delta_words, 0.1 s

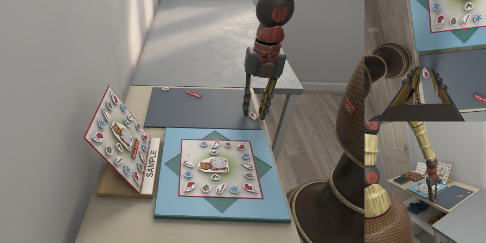R 210 460 631, 1 100 -1, -99 1 11, 32. Camera 495, 0 63 78, 100 0 0

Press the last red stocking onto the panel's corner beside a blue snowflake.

R left 1 down 7 tipaway 0 close 17
